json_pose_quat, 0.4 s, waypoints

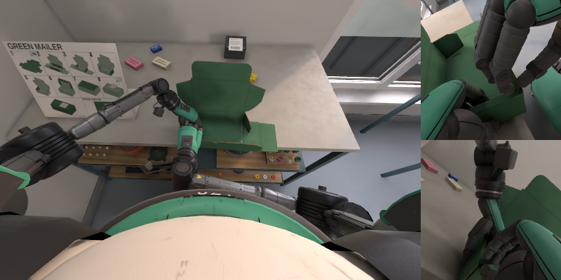R 365 96 865, 47 0 -89, 89 1 47, 7, tips 15 37 123, 21 59 124, 4 60 125, -13 61 122, -28 63 109. L 422 109 803, -25 9 -96, -3 99 10, 4, tips 15 -46 123, 21 -64 124, 5 -66 123, -12 -68 122, -26 -69 109. Base. Head 2 60. Camera 80 3 1385, 47 2 -88, 4 -100 0
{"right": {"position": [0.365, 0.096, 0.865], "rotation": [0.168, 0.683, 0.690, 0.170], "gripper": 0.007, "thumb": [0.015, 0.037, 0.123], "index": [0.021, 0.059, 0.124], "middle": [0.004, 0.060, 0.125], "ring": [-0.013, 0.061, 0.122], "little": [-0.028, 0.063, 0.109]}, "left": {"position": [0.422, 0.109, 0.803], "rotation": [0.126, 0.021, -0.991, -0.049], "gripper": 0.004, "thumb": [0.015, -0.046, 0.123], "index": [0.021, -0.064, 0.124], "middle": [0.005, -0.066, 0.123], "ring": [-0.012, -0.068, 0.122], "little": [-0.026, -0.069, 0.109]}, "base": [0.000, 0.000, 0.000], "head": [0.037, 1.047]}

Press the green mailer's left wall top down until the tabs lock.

{"right": {"position": [0.369, 0.096, 0.854], "rotation": [0.169, 0.683, 0.690, 0.171], "gripper": 0.010, "thumb": [0.015, 0.032, 0.124], "index": [0.021, 0.061, 0.125], "middle": [0.004, 0.061, 0.125], "ring": [-0.013, 0.062, 0.122]}, "left": {"position": [0.422, 0.111, 0.797], "rotation": [0.126, 0.024, -0.990, -0.054], "gripper": 0.000, "thumb": [0.018, -0.056, 0.119], "index": [0.020, -0.060, 0.124], "middle": [0.005, -0.067, 0.123], "ring": [-0.012, -0.066, 0.121], "little": [-0.026, -0.070, 0.109]}, "head": [0.036, 1.045]}
